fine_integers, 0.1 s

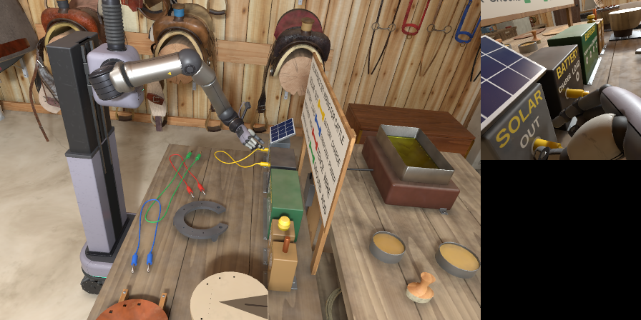R 622 -74 81, 86 0 -51, 0 -100 0, 16, tips 13 20 105, 13 59 105, 5 37 63, -8 34 59. Base. Camera 555 -1248 759, -1 84 -54, 100 6 7
62157,-7408,8100,27249,13,15613,1576,1259,1959,10458,1319,5922,10521,498,3669,6326,-823,3384,5877,0,0,0

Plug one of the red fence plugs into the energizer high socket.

59728,-7334,10724,27229,8,15622,1537,1246,1980,10456,1312,5902,10516,494,3691,6295,-869,3382,5641,0,0,1
